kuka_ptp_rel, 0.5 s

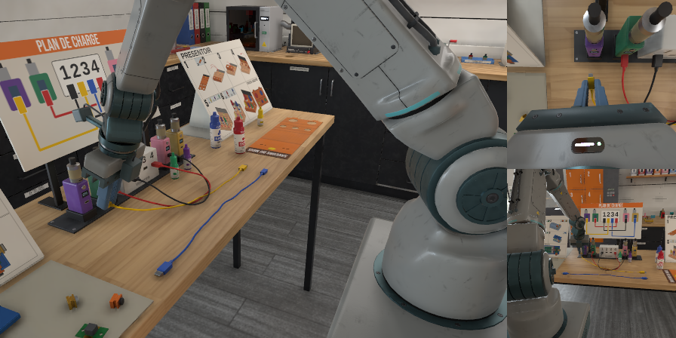R joints -20 38 -25 107 48 22 -46, 638 18 67, 37 4 -93, 11 -99 0, 11. Torso joints 551. Base. Camera 114 460 427, 39 -82 -42, -90 -43 0

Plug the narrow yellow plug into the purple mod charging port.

PTP_REL {A1 -2.40, A2 3.78, A3 -3.45, A4 -3.51, A5 1.71, A6 1.61, A7 4.14}
GRIP(0.0)
